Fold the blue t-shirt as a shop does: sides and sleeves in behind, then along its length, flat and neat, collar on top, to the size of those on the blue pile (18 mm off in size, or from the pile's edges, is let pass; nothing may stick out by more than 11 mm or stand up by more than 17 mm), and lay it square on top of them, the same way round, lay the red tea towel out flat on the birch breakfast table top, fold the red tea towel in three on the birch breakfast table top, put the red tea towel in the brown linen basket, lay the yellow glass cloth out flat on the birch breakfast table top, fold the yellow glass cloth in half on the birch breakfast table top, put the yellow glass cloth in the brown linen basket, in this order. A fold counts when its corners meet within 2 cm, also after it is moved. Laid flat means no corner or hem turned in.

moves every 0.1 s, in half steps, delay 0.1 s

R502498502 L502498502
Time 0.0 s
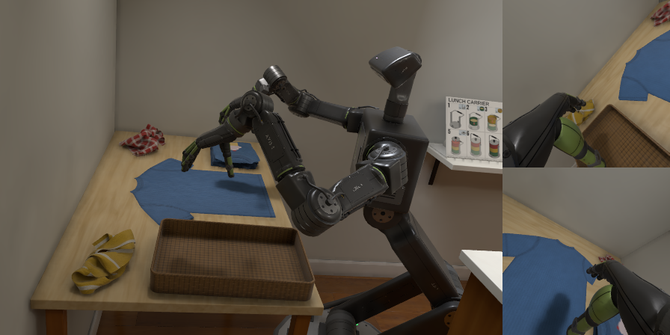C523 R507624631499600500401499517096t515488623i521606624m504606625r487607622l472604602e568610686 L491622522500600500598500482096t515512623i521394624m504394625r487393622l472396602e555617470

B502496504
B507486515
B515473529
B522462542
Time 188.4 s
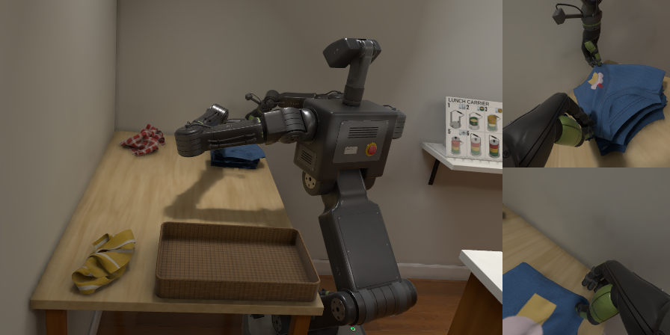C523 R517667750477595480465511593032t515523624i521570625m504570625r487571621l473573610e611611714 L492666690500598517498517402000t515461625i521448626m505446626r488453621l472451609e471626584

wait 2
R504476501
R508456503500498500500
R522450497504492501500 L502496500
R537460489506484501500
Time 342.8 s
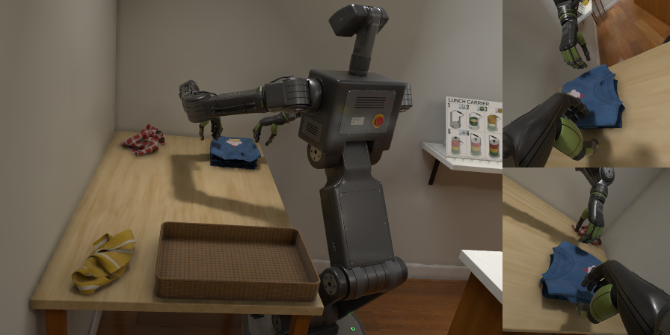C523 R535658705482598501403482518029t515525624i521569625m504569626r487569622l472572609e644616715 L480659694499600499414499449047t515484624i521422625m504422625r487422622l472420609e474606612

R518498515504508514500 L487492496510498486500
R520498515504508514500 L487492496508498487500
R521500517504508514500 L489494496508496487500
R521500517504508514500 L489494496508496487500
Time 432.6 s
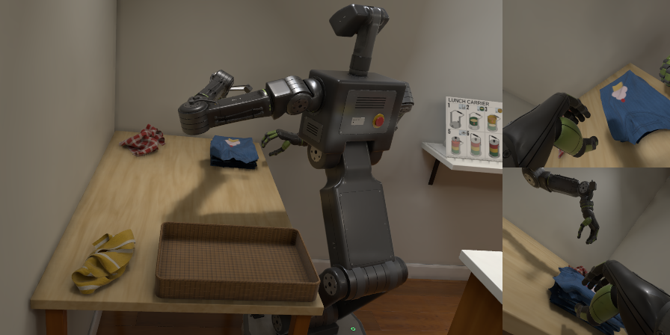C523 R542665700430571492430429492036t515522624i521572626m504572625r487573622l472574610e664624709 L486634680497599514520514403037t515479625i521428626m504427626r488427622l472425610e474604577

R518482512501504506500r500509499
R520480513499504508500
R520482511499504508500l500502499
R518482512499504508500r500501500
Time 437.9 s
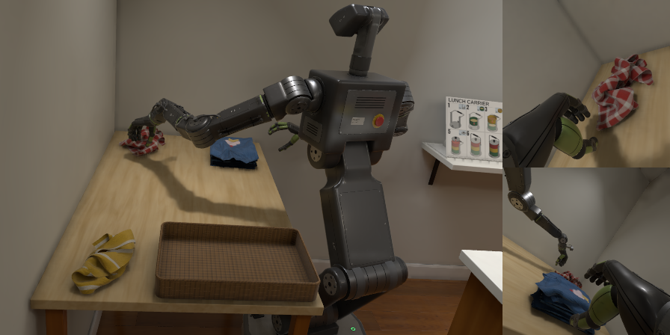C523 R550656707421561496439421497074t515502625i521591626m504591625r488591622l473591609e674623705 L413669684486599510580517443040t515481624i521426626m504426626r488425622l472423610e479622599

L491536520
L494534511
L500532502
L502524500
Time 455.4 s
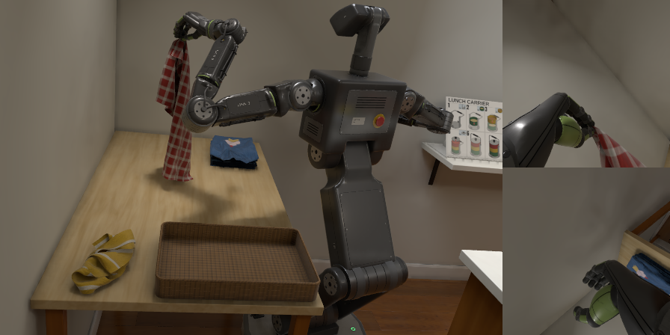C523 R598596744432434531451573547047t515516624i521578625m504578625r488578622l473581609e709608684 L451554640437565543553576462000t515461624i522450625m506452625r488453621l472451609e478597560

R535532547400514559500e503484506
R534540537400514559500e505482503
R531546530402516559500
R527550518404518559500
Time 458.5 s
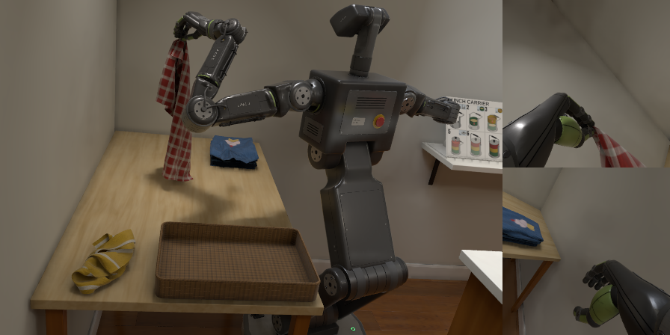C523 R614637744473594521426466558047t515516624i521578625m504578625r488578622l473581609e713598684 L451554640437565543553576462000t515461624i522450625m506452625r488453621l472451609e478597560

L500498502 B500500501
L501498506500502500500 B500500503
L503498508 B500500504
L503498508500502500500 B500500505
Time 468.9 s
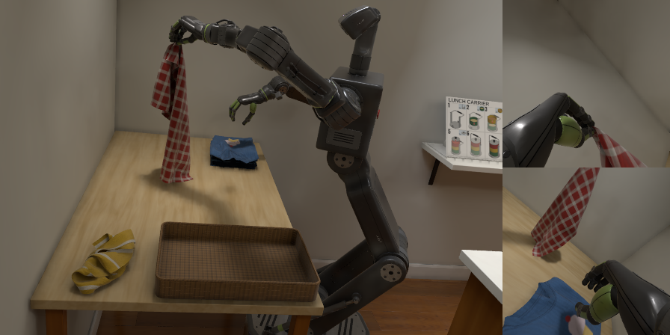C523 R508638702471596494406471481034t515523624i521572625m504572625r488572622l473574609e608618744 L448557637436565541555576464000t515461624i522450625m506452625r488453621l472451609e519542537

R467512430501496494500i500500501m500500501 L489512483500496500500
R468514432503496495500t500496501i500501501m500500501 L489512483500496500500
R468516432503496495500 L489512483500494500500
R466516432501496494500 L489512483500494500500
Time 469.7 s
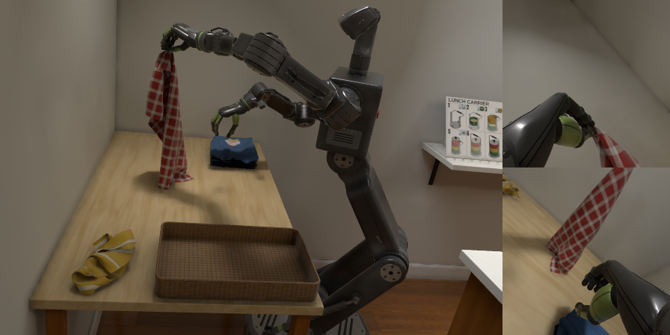C523 R492646672481598495405481474033t515523624i521571626m504571626r488572622l473574609e578632726 L442564630433566535558575469000t515461624i522450625m506452625r488453621l472451609e518546535

R468536444501496494500 L490510485500496500500
R468540446501496496500 L490512485500494500500
R468542446502496498500 L490512487500494500500
R470542450501498496500 L490510487500494500500
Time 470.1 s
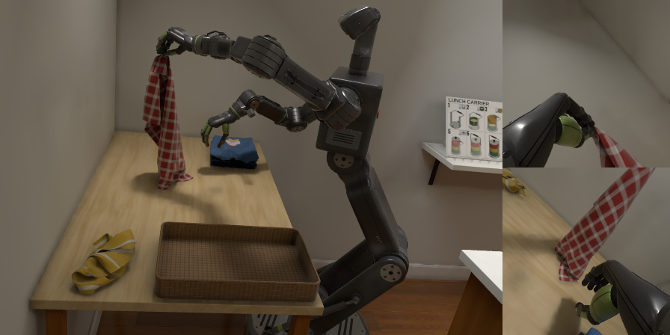C523 R484654659486599496405486471033t515523624i521571626m504571626r488572622l473574609e569635716 L439567627433567533560575471000t515461624i522450626m506453625r488453621l472451609e517547534

R474540457501498496500 L492510487500494500500
R479534465502498498500 L494508489
R484524474 L497506494500498500500
R489514483500498500500 L498502498500498500500
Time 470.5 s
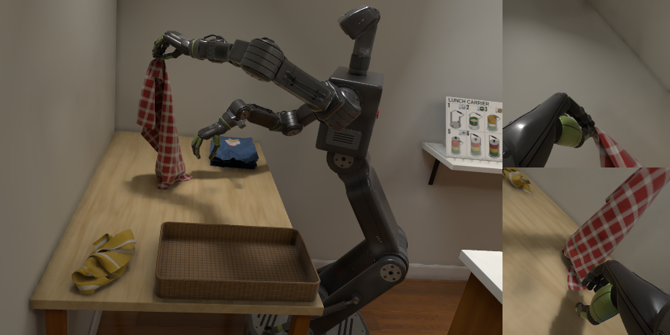C523 R478663650490599497406489469033t515523624i521571626m504571626r488572622l473574609e563637706 L436570624432567530561574473000t515461624i522450626m506453625r488453621l472451609e517549533

R497508492 L500498500
hold
L504496501
hold
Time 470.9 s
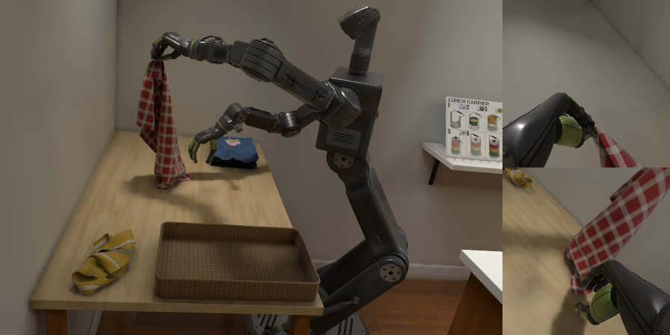C523 R476665647490599497406490468033t515523624i521571626m504571626r488572622l473574609e562637704 L435570623432567530562574474000t515461624i522450626m506453625r488453621l472451609e517549533

hold
hold
hold
R505496503
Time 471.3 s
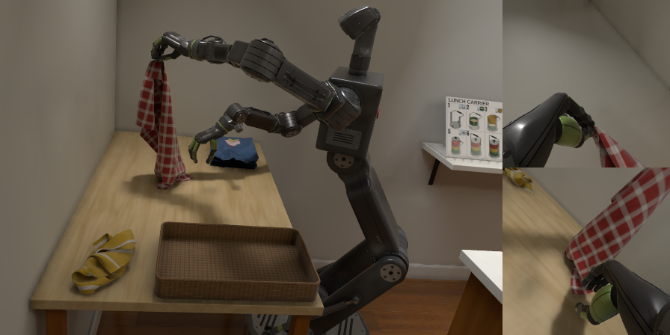C523 R476665647490599497406489468033t515523624i521571626m504571626r488572622l473574609e562637704 L435570623432567530562574474000t515461624i522450626m506453625r488453621l472451609e517549533

hold
hold
hold
hold
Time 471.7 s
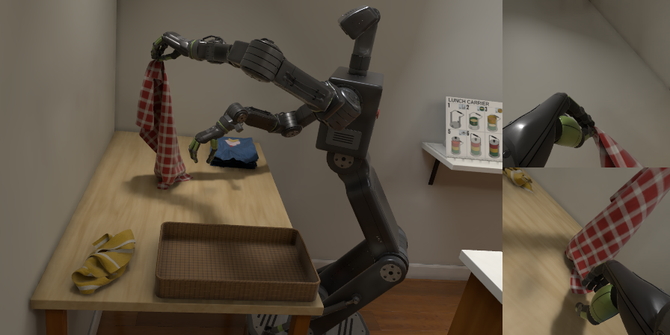C523 R477665647490599497406489468033t515523624i521571626m504571626r488572622l473574609e562637704 L435570623432567530562574474000t515461624i522450626m506453625r488453621l472451609e517549533

hold
hold
hold
hold
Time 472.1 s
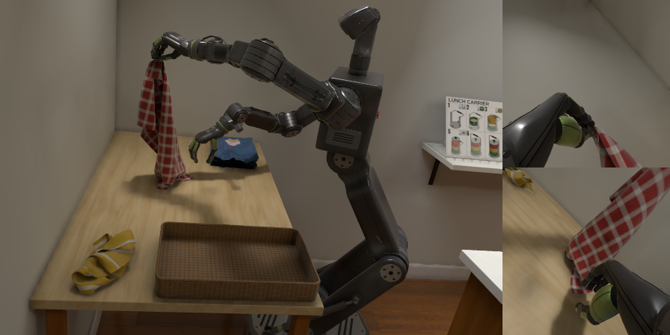C523 R477665647490599497406489468033t515523624i521571626m504571626r488572622l473574609e562637704 L435570623432567530562574474000t515461624i522450626m506453625r488453621l472451609e517549533

hold
hold
hold
hold
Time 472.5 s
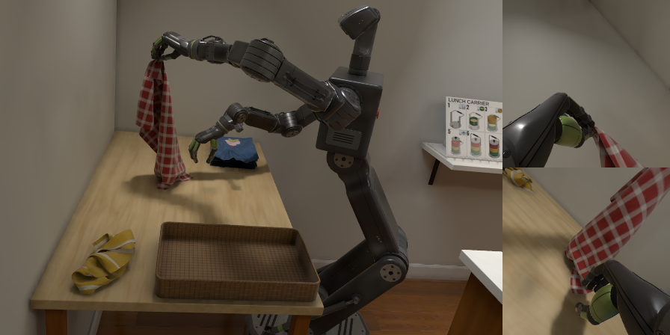C523 R477665647490599497406489468033t515523624i521571626m504571626r488572622l473574609e562637704 L435570623432567530562574474000t515461624i522450626m506453625r488453621l472451609e517549533

hold
hold
hold
hold
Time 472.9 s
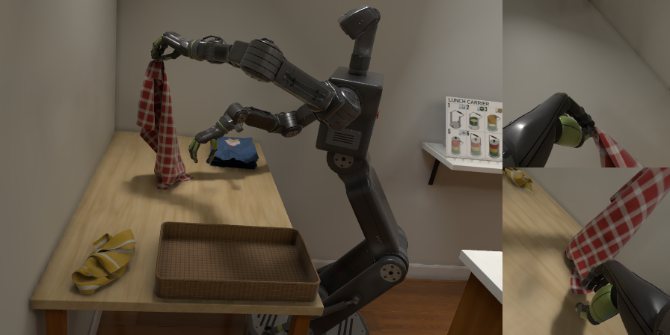C523 R476665647490599497406489468033t515523624i521571626m504571626r488572622l473574609e562637704 L435570623432567530562574474000t515461624i522450626m506453625r488453621l472451609e517549533

hold
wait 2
R498502500500504500500t500503500i500496500m500495499r500496500l500496500
R492506499500508498500t500504499i500497499m500498499r500494500l500495500
R487514496499510496500t501513497i500492498m500495498r500495500
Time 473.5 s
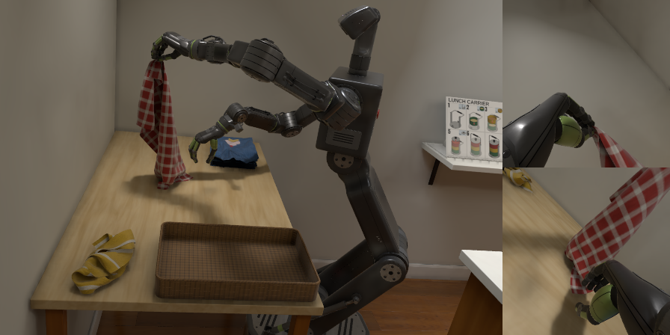C523 R476665647490599497406489469032t515523624i521571626m504570626r488571622l473573609e562637704 L435570623432567530561574474000t515461624i522450626m506453625r488453621l472451609e517549533

R481518495502514498500t500503500i500497500m500499500
R479526495502514498500t501512497i500493499m500496499
R479530495502512498500t499496502i500501501m500499501
R479534497500508498500t500506499i500497499m500498500
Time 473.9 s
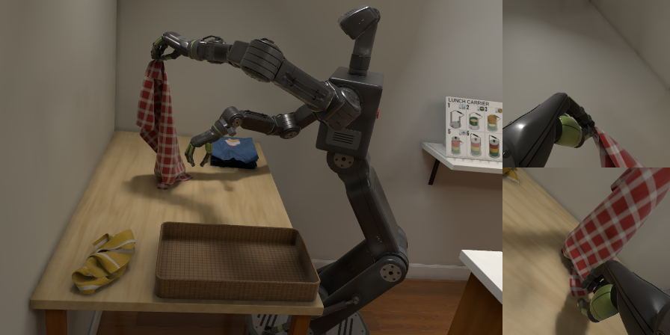C523 R473669646492600498403492476020t516531623i521565625m504566625r488566622l473569609e560638699 L435570623432567530562574474000t515461624i522450626m506453625r488453621l472451609e517549533

R481536497500504500500t499493502i500503501m500501501
R486534500
R492530499
R496522503
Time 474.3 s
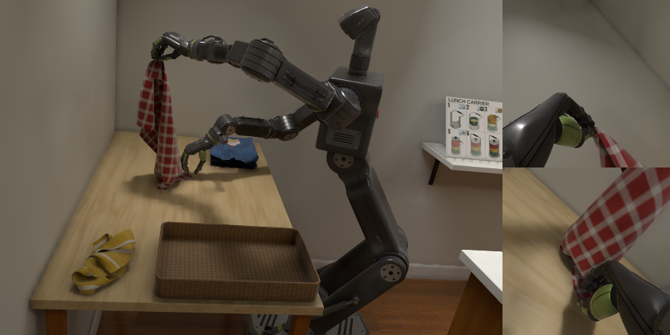C523 R468678645493600499402493481020t515530624i521565625m504565625r488566622l473569609e558638694 L435570623432567530562574474000t515461624i522450626m506453625r488453621l472451609e517549533

R500514502
hold
R502500500
hold
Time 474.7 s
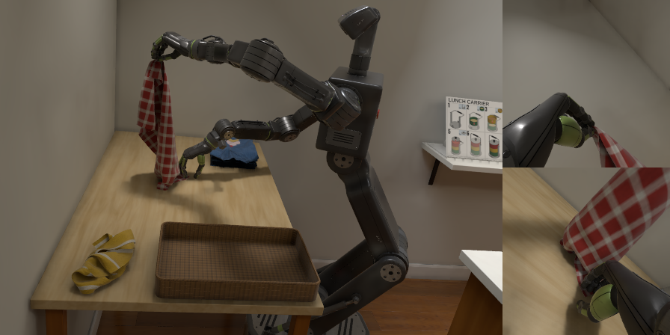C523 R467682646493600499402493481023t515528624i521565625m504566625r488566622l473569609e559639693 L435570623432567530562574474000t515461624i522450626m506453625r488453621l472451609e517549533

hold
hold
R502500502
R502502502
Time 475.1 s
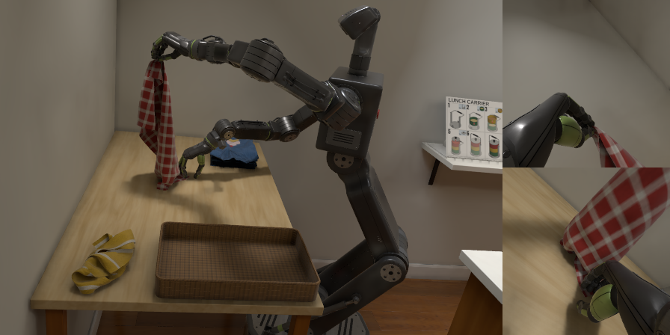C523 R467682645493600499402493481023t515528624i521565625m504566625r488566622l473569609e559639693 L435570623432567530561574474000t515461624i522450626m506453625r488453621l472451609e517549533

R504504501
R504506501
Rt501500500
R502506502
hold
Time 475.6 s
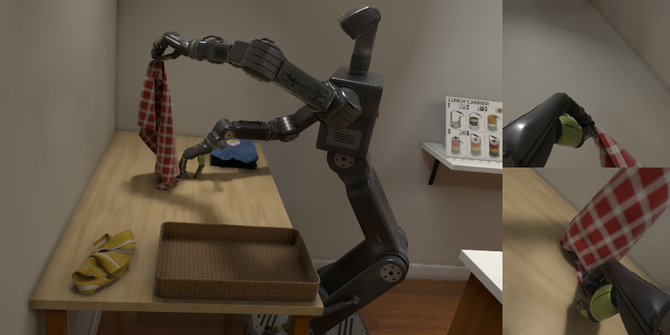C523 R467682645493600499402493481023t514528624i521565625m504566625r488566622l473569609e559639693 L435570623432567530561574474000t515461624i522450626m506453625r488453621l472451609e517549534

Rt502500501
hold
Rt502501501
hold
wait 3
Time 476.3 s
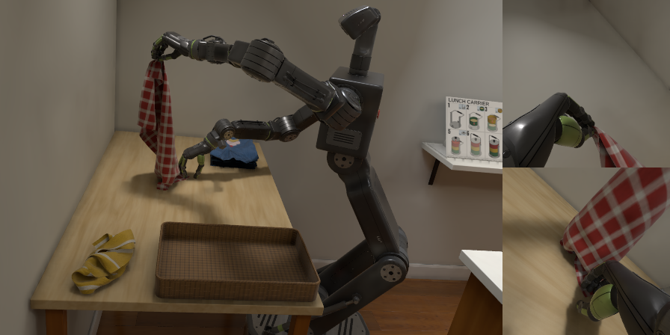C523 R467681645493600499402493481023t515528625i521565625m504566625r488566622l473569609e558639692 L435570623432567530561574474000t515461624i522450626m506453625r488453621l472451609e517549534

R500508502t502506500i500497500m500496500r500496500l500497500
R498508502t501507500i500495500m500495500r500495500l500495500
R498508502i500495500m500495500r500495500
R496508503t500510499i500495500m500495500r500495500l500495500
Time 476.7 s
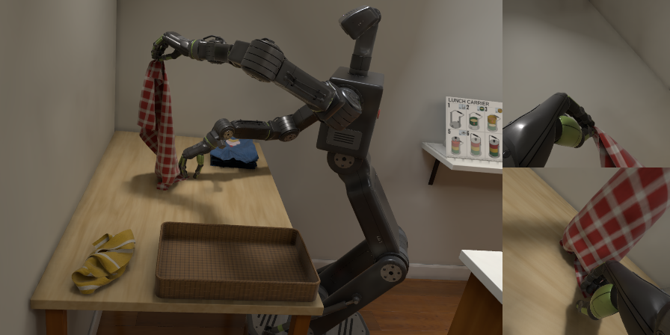C523 R466681645493600499402493481019t515529626i521562625m504562625r488563622l472565609e558638692 L436570623432567530561574474000t515461624i522450626m506453625r488453621l472451609e517549534

R494508503t500510499i500495500m500495500r500495500l500496500
R494506503t500509499i500495500m500495500r500495500l500496500
R496506503t500508499i500494500m500495500r500495500l500496500
R498506502t500507499i500494500m500495500r500495500l500496500
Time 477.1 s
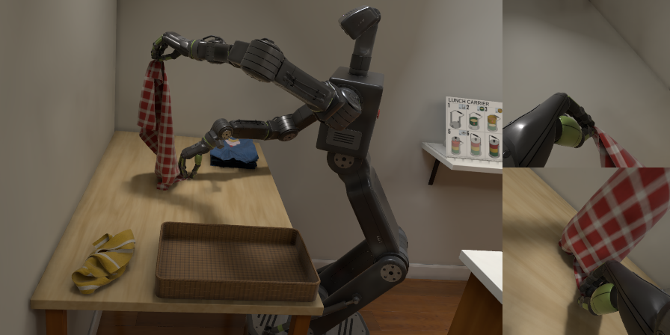C523 R465682645493600499402493481005t515537625i521556626m504556625r488557622l472560609e557638691 L435570623432567530562574474000t515461624i522450626m506453625r488453621l472451609e517549534

Rt500508500i500494500m500495500r500495500l500496500
Ri500494499m500494500r500495500l500495500
Rt500507499i500494498m500494499r500495500l500495500
R501506504t501511497i499492498r500495500l500493500
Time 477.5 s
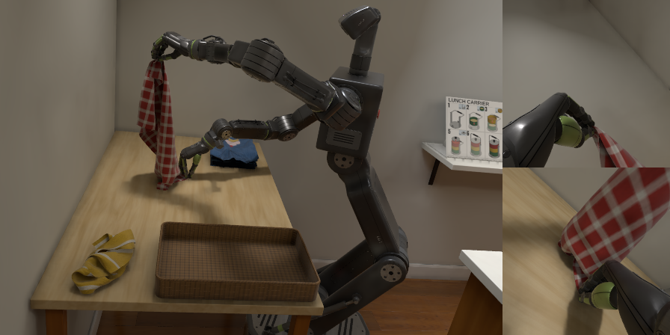C523 R464681645493600499402493481000t515541626i521551626m504550626r488551622l472555609e557638691 L435570623432567530561574474000t515461624i522450626m506453625r488453621l472451609e517549534

Rt502524491i498487495m501494497
Rt504534485i497482492m501492496
Rt505537482i498480490m501491495
Rt505535483
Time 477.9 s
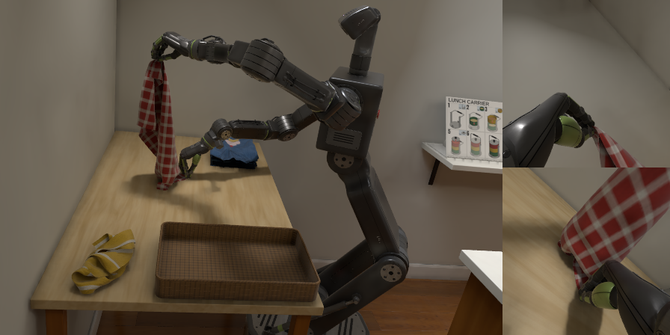C523 R464682645493600499402493481000t514544625i522549625m504548625r488547622l472549609e557638691 L435570623432567530562574474000t515461624i522450626m506453625r488453621l472451609e517549534

Rt505534483i496481491
R505502503
R507492505501498504500
R509480509499498506500e507500521
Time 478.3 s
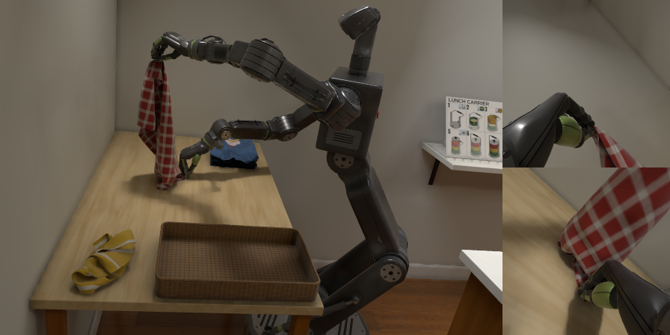C523 R464682645493600499402493481000t513547624i523549625m503548625r488547622l472549609e557638691 L435570623432567530562574474000t515461624i522450626m506453625r488453621l472451609e517549534

R510468511497496510500i496481491
R512462510496496513500
R511470508497498510500
R507478507499498506500t502498500i499501500m501503500r500504500l500503500
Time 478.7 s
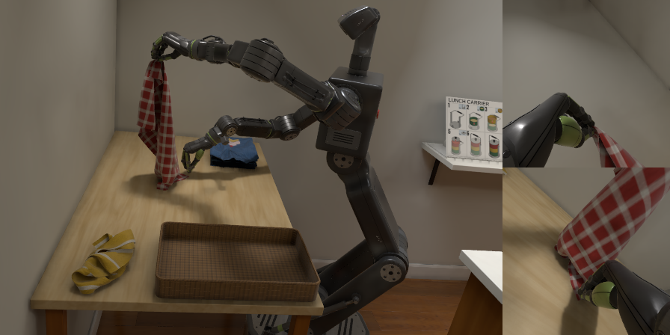C523 R465677647486599497403486479000t513547624i522549625m503548625r488547622l472549609e560639697 L435570623432567530562574474000t515461624i522450626m506453625r488453621l472451609e517549534

R503486504t502496500l501504500
Rt502497500
R502498502t502508497i499494498m500498499l500502500
Rt502515494i499491496m500496498
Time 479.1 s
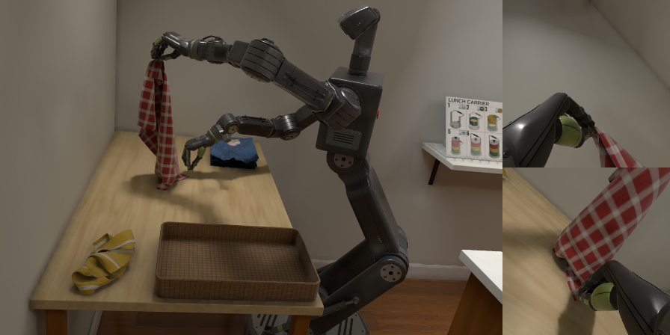C523 R466674648483599497404483478000t514543625i521552626m504550625r488550622l473553609e561639698 L435570623432567530562574474000t515461624i522450626m506453625r488453621l472451609e517549533

Rt502509497i499494498m500498499
Rt501501499i500498499m501500500
Rt501501499
Ri500498499
Rt501504499i499498499m500499500
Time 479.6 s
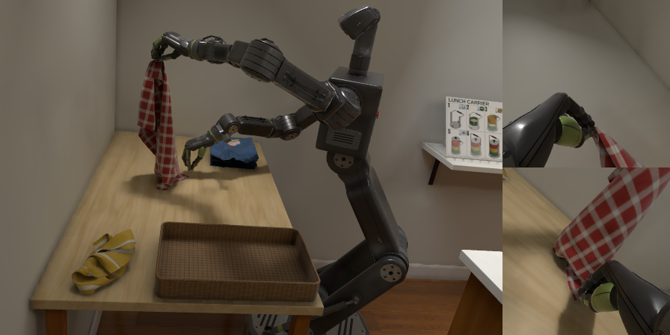C523 R466674648484599497404483478000t514543624i522551626m505550625r488551622l472553609e561639698 L435570623432567530562574474000t515461624i522450626m506453625r488453621l472451609e517549533

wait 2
Ri500497499
Ri500497499
Rt500503498
Ri500498499
hold
Rr500501500 L502498502
Rt500496500i500504501m499506500r499506500l499506501 L498502498
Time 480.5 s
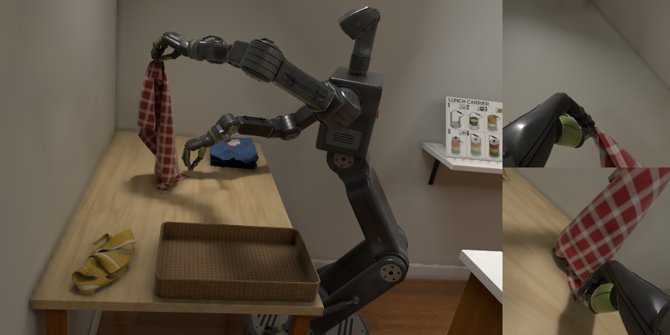C523 R466674648484599497404483478000t514543623i522552625m504550625r488551622l472553609e561639698 L435570623432567530562574474000t515461624i522450626m506453625r488453621l472451609e517549533

R500498500t500484501i501513501m499518502r499517501l499512501 L493506493
R498498500500502498500t500478501i501520502m500519501r500520500l500520501 L486510488500498500500
R496496501501504496500t500479501i499519500m500518500r501515500 L482514486
R496496501501504494500i499513499m501511499r501509499 L482516485
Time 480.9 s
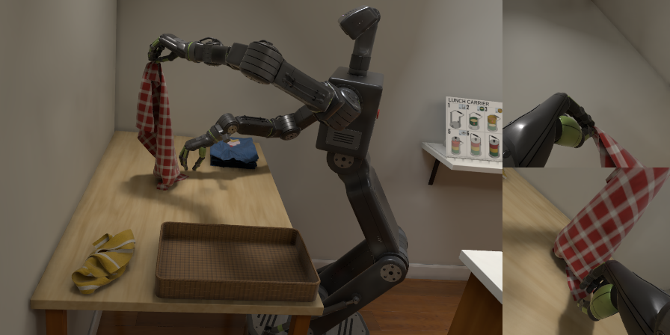C523 R466674648484599497404484479018t514531624i523562626m503564627r487565622l471564610e560639698 L433572621432567529562574474000t515461624i522450626m506453625r488453621l472451609e516550533

R498496500r500506500l501506499 L481514483500498500500
R498498502501502496500t501498500 L482514485e498500502
R498498502501504494500r500502500 L482514486e497498507
R498498500t501501500i499499500 L480512487
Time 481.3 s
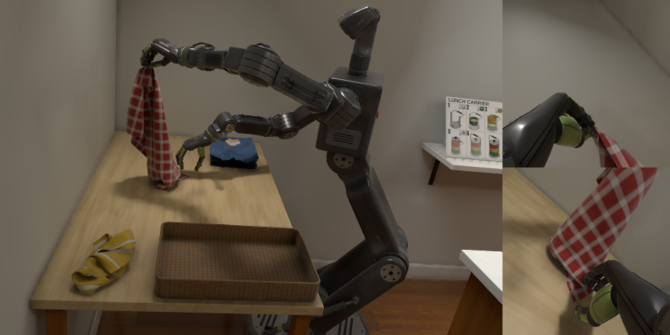C523 R465674648488599498403488481042t514518625i522575626m504575626r488575622l472576610e558637696 L428576618432567528562574475000t515461624i522450626m506453625r488453621l472451609e516552532

R498498500501502496500i499499500 L479516483500498500500
R498498500501502496500 L479516483
R498496500501504496500 L482514485500498502500e495508505
R498498502499504496500 L484512486e495502507
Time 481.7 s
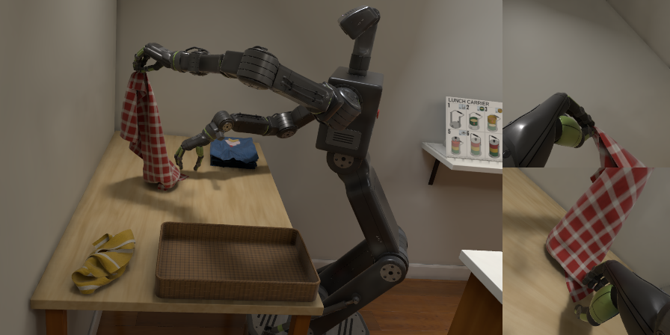C523 R464674648492600499402492483041t515519625i521574625m504575626r488575622l472577609e556636695 L423580614431567528562574476000t515461624i522450626m506453625r488453621l472451609e515554532

R498496502499502496500 L489508492e497498507
L491506493498498500500e495502507
R500498500 L495504497
L500500498
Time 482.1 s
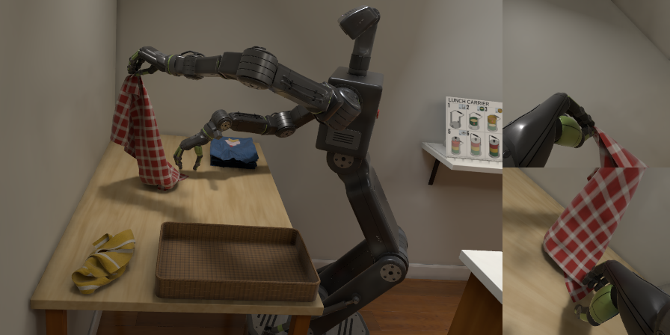C523 R463674648494600499401494484041t515519625i521574625m504575626r488575622l472577609e555635694 L419583611431567527562574476000t515461624i522450626m506453625r488453621l472451609e515554533

hold
hold
hold
hold
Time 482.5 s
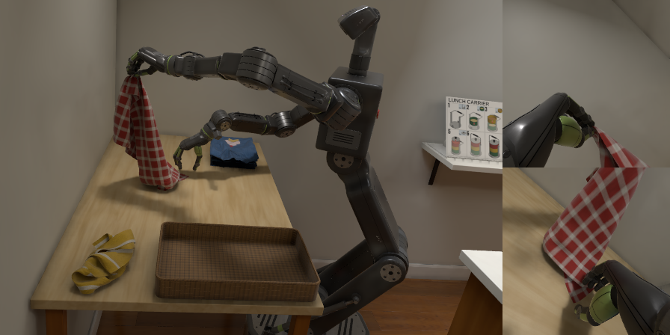C523 R463674648494600499401494484041t515519625i521574625m504575626r488575622l472577609e555635693 L419583611431567527562574476000t515461624i522450626m506453625r488453621l472451609e514555533

hold
hold
hold
hold
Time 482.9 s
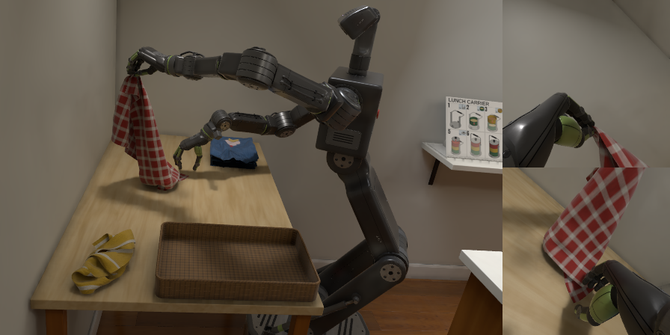C523 R463674648494600499401494484041t515519625i521574625m504575626r488575622l472577609e555635693 L419583611431567527562574476000t515461624i522450626m506453625r488453621l472451609e514555533

hold
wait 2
R510508503501500496500 L502492502
R519516503501500494500 L502488502
R519520503 L504482501
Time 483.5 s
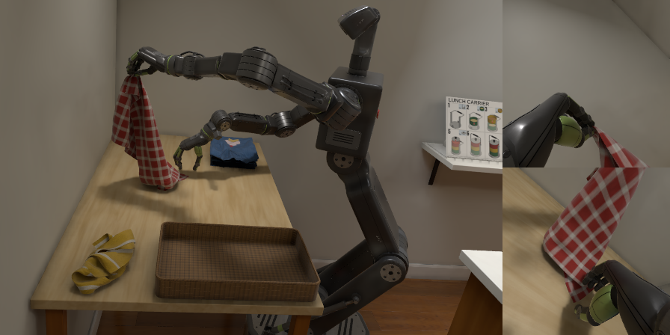C523 R463675648495600499401495484041t515519625i521574625m504575626r488575622l472577609e555635693 L419583611431567527562574476000t515461624i522450626m506453625r488453621l472451609e514554533

R514518502 L504480501
R508514501 L504478501500500500500
R500508500 L502478502
R492504499 L502480502
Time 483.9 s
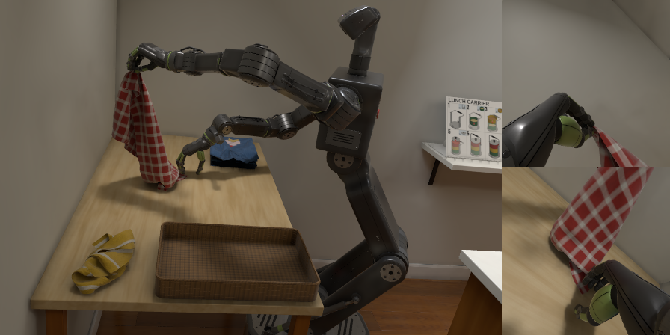C523 R466679648497600499401497484041t515519625i521574625m504575626r488575622l472577609e557637694 L419579611431567527562574476000t515461624i522450626m506453625r488453621l472451609e515552533

R486502498 L504482501
R482500499 L504484501
R480498499 L505488503
R478498499
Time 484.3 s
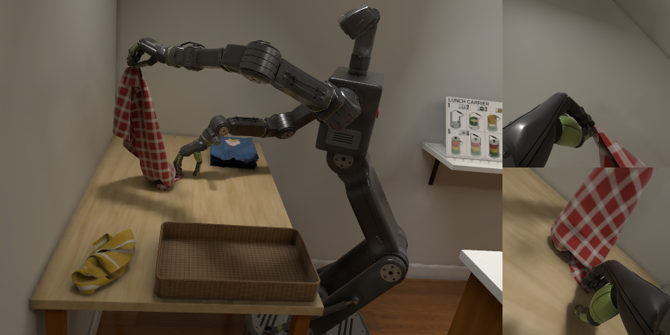C523 R463680648497600499401497484041t515519625i521574625m504575626r488575622l472577609e555636691 L419576611431567527562574476000t515461624i522450626m506453625r488453621l472451609e516550534

R478496499
R484498500
R488500500
R494502501
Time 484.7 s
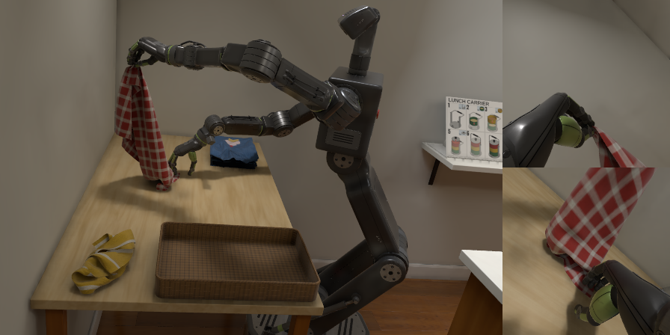C523 R458680647497600499401497484041t515519625i521574625m504575626r488575622l472577609e551633688 L419576611431567527563574476000t515461624i522450626m506453625r488453621l472451609e516550534

R500504500
R502506500
R502506500
R504504501
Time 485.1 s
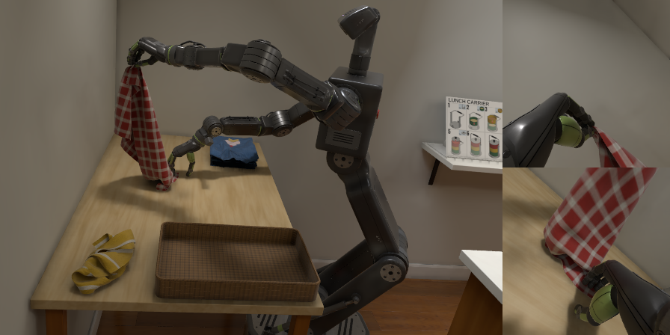C523 R457682647497600499401497484041t515519625i521574625m504575626r488575622l472577609e551632687 L419575611431567527562574476000t515461624i522450626m506453625r488453621l472451609e516550534

R504504501
hold
Rm499500500
hold
hold
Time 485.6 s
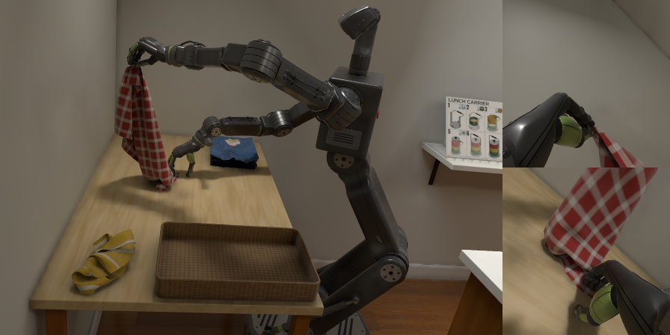C523 R457682647497600499401497484041t515519624i521574625m504575625r488575622l472577609e551632687 L419575611431567527562574476000t515461624i522450626m506453625r488453621l472451609e516550534

hold
Rt501500500
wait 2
R505502503503502490500e481478497
R505498503503502479500m501500500
R509498505e479474497
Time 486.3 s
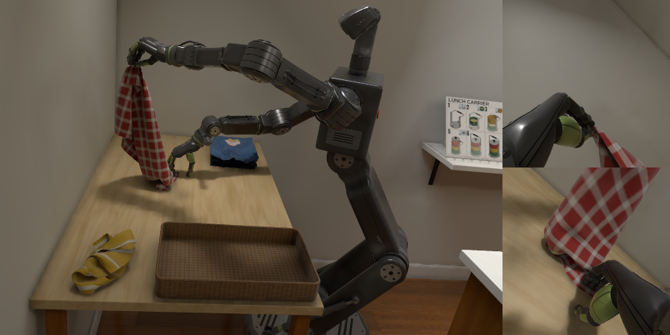C523 R457682647502600500401502485041t515519624i521575625m504575625r488575622l472577609e549631687 L419575611431567527562574476000t515461624i522450626m506453625r488453621l472451609e516550534

R517500506501500494500
R525500506 L504496501
R529500506
R529502506
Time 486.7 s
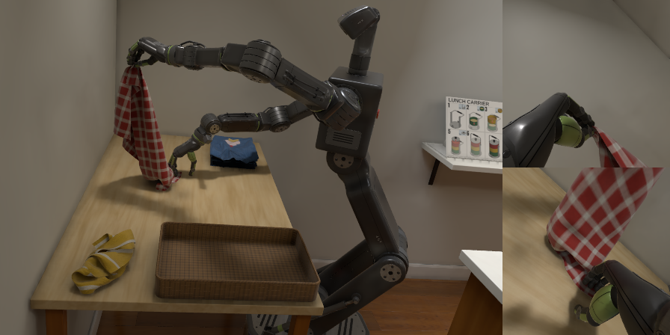C523 R460681648506600501401506485041t515519624i521575625m504575625r488575622l472577609e548628688 L419575611431567527562574476000t515461624i522450626m506453625r488453621l472451609e516550534

R529502506
R531500506i501499500
R533500505m499500500 L502498502
R531500506
